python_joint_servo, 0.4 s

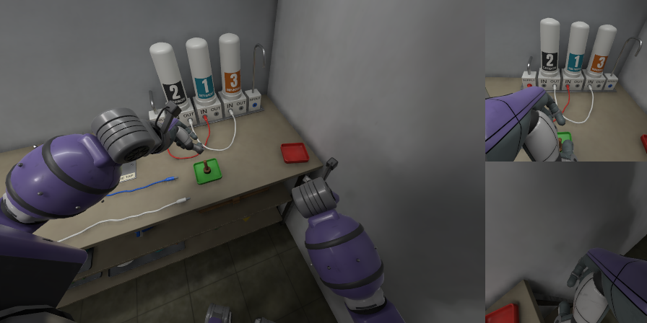R joints 26 13 -33 111 -20 -93 155, 478 -132 80, 76 24 -61, -14 -85 -51, 15, tips 17 26 107, 17 68 108, 6 43 74, -10 40 66. L joints 24 53 -13 137 28 -80 102, 442 217 220, 33 -51 -79, -72 -68 14, 15, tips 17 -26 106, 17 -68 108, 6 -44 75, -10 -41 66. Torso joints 485. Base. Head 14 52. Camera 131 18 589, 60 15 -79, 24 -97 0
right.servo_j([0.454, 0.220, -0.568, 1.938, -0.341, -1.629, 2.709])
right.gripper.move(0.015)
right.move_thumb(0.017, 0.026, 0.107)
right.move_index(0.017, 0.068, 0.108)
right.move_middle(0.006, 0.043, 0.074)
right.move_ring(-0.010, 0.040, 0.066)
left.servo_j([0.423, 0.918, -0.231, 2.395, 0.483, -1.403, 1.772])
left.gripper.move(0.015)
left.move_thumb(0.017, -0.026, 0.106)
left.move_index(0.017, -0.068, 0.108)
left.move_middle(0.006, -0.044, 0.075)
left.move_ring(-0.010, -0.041, 0.066)
torso.move(0.485)
base.move(0.000, 0.000, 0.000)
head.move(0.243, 0.909)

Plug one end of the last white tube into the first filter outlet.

right.servo_j([0.453, 0.220, -0.568, 1.936, -0.342, -1.628, 2.710])
right.move_thumb(0.017, 0.026, 0.106)
right.move_middle(0.006, 0.043, 0.073)
left.servo_j([-0.018, 1.028, -0.098, 2.399, 0.310, -1.106, 1.778])
left.move_ring(-0.010, -0.040, 0.067)
head.move(0.241, 0.906)
